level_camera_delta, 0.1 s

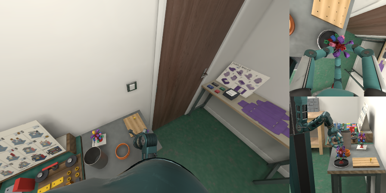R 3 723 268, 19 86 48, 91 -34 24, 37, tips 0 -23 153, 30 17 155, -20 11 152. Base. Head 20 47. Camera 880, 0 73 68, 100 0 0

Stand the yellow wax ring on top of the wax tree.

R500500500500500500504t500500500i505503500m500500500 B500500500 E501501
